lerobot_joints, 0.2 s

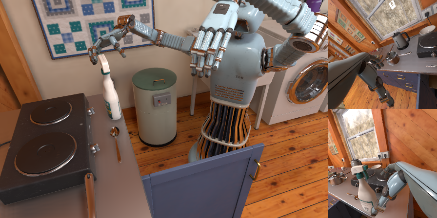R joints -39 70 81 110 106 -53 44, 431 -488 1091, 43 65 -63, 87 -48 10, 108, tips 16 23 126, 25 155 127, 7 155 127, -11 156 122, -28 156 103. L joints 137 47 -64 76 79 -98 57, 599 6 1236, 0 0 -100, -100 0 0, 108, tips 16 -23 126, 25 -155 127, 6 -155 127, -11 -156 122, -28 -156 103. Torso joints 241. Camera 1170 177 1512, -70 -38 -60, -46 89 -3
{"right_j1.pos": -38.7, "right_j2.pos": 70.1, "right_j3.pos": 81.4, "right_j4.pos": 109.8, "right_j5.pos": 106.2, "right_j6.pos": -53.0, "right_j7.pos": 44.4, "right_grip.pos": 100, "right_thumb_x.pos": 16.1, "right_thumb_y.pos": 22.8, "right_thumb_z.pos": 126.3, "right_index_x.pos": 24.9, "right_index_y.pos": 155.2, "right_index_z.pos": 127.3, "right_middle_x.pos": 6.5, "right_middle_y.pos": 155.1, "right_middle_z.pos": 127.3, "right_ring_x.pos": -11.4, "right_ring_y.pos": 155.8, "right_ring_z.pos": 122.4, "right_little_x.pos": -28.0, "right_little_y.pos": 155.9, "right_little_z.pos": 103.0, "left_j1.pos": 136.7, "left_j2.pos": 47.5, "left_j3.pos": -64.3, "left_j4.pos": 76.5, "left_j5.pos": 78.6, "left_j6.pos": -98.1, "left_j7.pos": 57.4, "left_grip.pos": 100, "left_thumb_x.pos": 16.1, "left_thumb_y.pos": -22.9, "left_thumb_z.pos": 126.4, "left_index_x.pos": 24.9, "left_index_y.pos": -155.2, "left_index_z.pos": 127.3, "left_middle_x.pos": 6.5, "left_middle_y.pos": -155.1, "left_middle_z.pos": 127.3, "left_ring_x.pos": -11.4, "left_ring_y.pos": -155.9, "left_ring_z.pos": 122.4, "left_little_x.pos": -28.0, "left_little_y.pos": -155.7, "left_little_z.pos": 103.1, "t1.pos": 241.4}

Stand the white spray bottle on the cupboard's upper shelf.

{"right_j1.pos": -36.7, "right_j2.pos": 67.9, "right_j3.pos": 73.2, "right_j4.pos": 111.1, "right_j5.pos": 103.9, "right_j6.pos": -44.2, "right_j7.pos": 50.4, "right_grip.pos": 100, "right_thumb_x.pos": 16.1, "right_thumb_y.pos": 22.8, "right_thumb_z.pos": 126.3, "right_index_x.pos": 24.9, "right_index_y.pos": 155.3, "right_index_z.pos": 127.3, "right_middle_x.pos": 6.6, "right_middle_y.pos": 155.1, "right_middle_z.pos": 127.3, "right_ring_x.pos": -11.4, "right_ring_y.pos": 155.8, "right_ring_z.pos": 122.5, "right_little_x.pos": -28.0, "right_little_y.pos": 155.9, "right_little_z.pos": 103.0, "left_j1.pos": 136.7, "left_j2.pos": 47.5, "left_j3.pos": -64.3, "left_j4.pos": 76.5, "left_j5.pos": 78.6, "left_j6.pos": -98.0, "left_j7.pos": 57.4, "left_grip.pos": 100, "left_thumb_x.pos": 16.1, "left_thumb_y.pos": -22.9, "left_thumb_z.pos": 126.4, "left_index_x.pos": 24.9, "left_index_y.pos": -155.2, "left_index_z.pos": 127.3, "left_middle_x.pos": 6.5, "left_middle_y.pos": -155.1, "left_middle_z.pos": 127.3, "left_ring_x.pos": -11.4, "left_ring_y.pos": -155.9, "left_ring_z.pos": 122.4, "left_little_x.pos": -28.0, "left_little_y.pos": -155.7, "left_little_z.pos": 103.1, "t1.pos": 241.4}
